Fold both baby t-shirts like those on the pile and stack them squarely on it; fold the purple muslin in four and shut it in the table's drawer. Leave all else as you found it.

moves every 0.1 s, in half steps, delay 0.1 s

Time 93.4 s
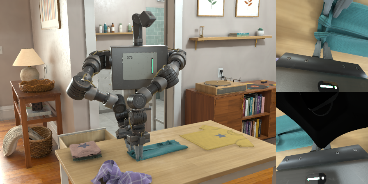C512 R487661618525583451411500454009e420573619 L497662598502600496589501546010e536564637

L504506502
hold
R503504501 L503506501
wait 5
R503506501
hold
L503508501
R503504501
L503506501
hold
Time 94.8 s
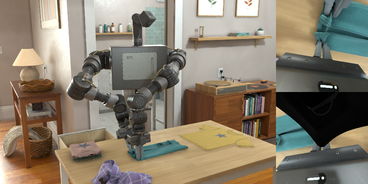C512 R487661618525584451411500454007e421573619 L497662599502600496589500546006e537564637

R501506502
hold
hold
R503504501
hold
R503506501
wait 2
R501504502
hold
L503508501
R500506500
L503506501
hold
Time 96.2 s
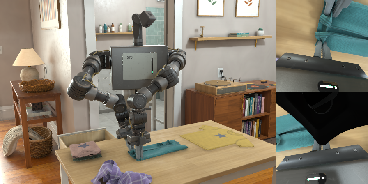C512 R487661618525584451411500454007e421573619 L497662599502600496589500546006e537564637

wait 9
L503508501
hold
L503506501
hold
hold
R503504501501500502500
hold
R500506500
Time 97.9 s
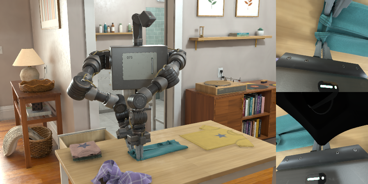C512 R488661618525584451411500454007e421573619 L498662599502600496589500546006e537564637

R500506500
hold
hold
L503508501
hold
hold
L503506501
hold
R500504500
hold
R500506500
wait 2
R503500501 L503502501503500501500
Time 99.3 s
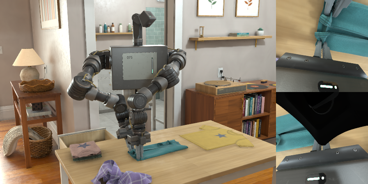C512 R488661618525584451411500454007e421573619 L498662599502600496589500546006e537564637

R505492501503500501500 L507494503
R512480504 L512480504503500501500
R517464509504500502500 L517466509504500502490
R523454512504500502500 L522454513507500503500
R527448514504500502500 L527448514507500503500
